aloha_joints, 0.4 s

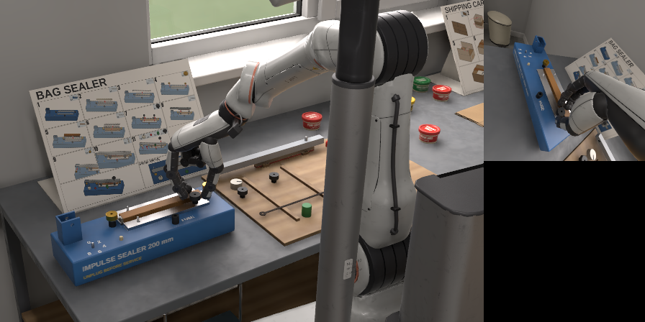R joints -3 -2 125 32 44 -86, 526 136 105, 0 -1 -100, 67 75 0, 26, tips 21 43 176, 34 90 178, 9 90 177, -14 57 94, -30 56 85. Torso joints 388. Base. Camera -729 631 887, 80 -39 -47, -43 -90 1
[-0.061, -0.040, 2.176, 0.554, 0.765, -1.509, 0.19, 0.021, 0.043, 0.176, 0.034, 0.090, 0.178, 0.009, 0.090, 0.177, -0.014, 0.057, 0.094, -0.030, 0.056, 0.085, 0.388, 0.000, 0.000, 0.000]

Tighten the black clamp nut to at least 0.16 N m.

[-0.001, 0.192, 1.904, 0.353, 1.329, -2.247, 0.19, 0.021, 0.043, 0.176, 0.034, 0.090, 0.178, 0.009, 0.090, 0.177, -0.014, 0.057, 0.094, -0.030, 0.055, 0.084, 0.388, 0.000, 0.000, 0.000]
